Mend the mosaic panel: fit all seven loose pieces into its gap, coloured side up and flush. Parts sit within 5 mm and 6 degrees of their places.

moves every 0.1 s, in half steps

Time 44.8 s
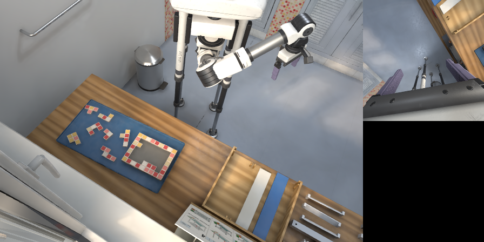C558 R620705444509600498420506440110e539695429

E459566
E445589
E444590
E457569
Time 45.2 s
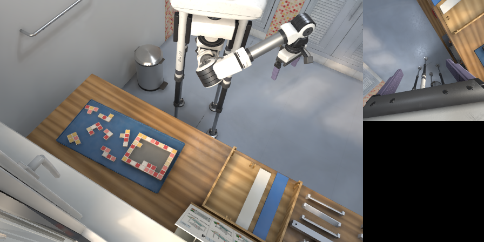C558 R620705443509600498420506440110e539695429

hold
hold
hold
hold
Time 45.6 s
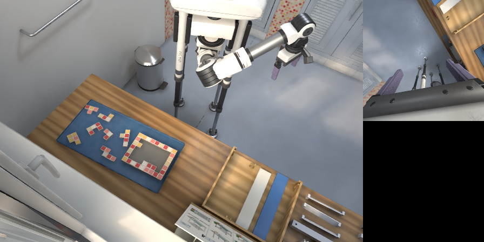C558 R620705443509600498420506440110e539695429

hold
hold
R494502500500500500460
R468512502500500500460
R435526504500502500460
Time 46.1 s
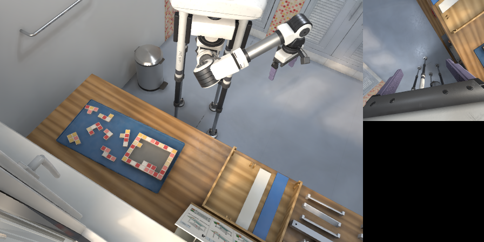C558 R615707444509600498420506440103e536695428

R404538505499506499500e401530505
R386544507499510499469e375526524
R379548508497514500500e359524543
R377548510497518500500e356524561
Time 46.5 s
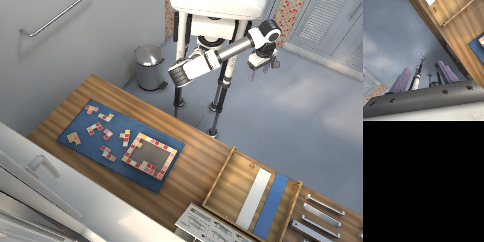C558 R592716445510599495416506447066e511702433

R379548508496524499500e366538565
R379546508496528499500e372542579
R381546508493532499500e376542597
R381546508493534499500e386550607
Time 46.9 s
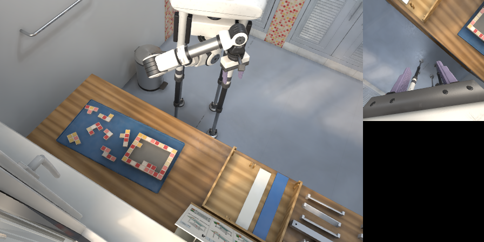C558 R566726447511599488406506465065e483710449

R383546507492536500500e400562607
R383548507492540500500e407548643
R384546508492542500500e415526690
R383546510490542502500e437514719
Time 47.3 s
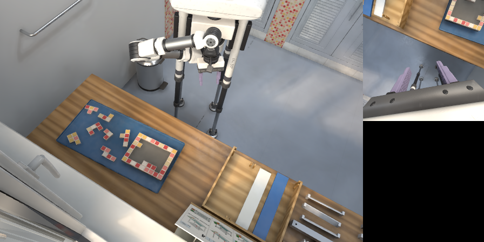C558 R542736448507598480400505493065e463720480

R381546508492544503500e470504728
R378548505492546503500e502498729
R377548507489546503500e527506706
R376546508489546506500e530528659
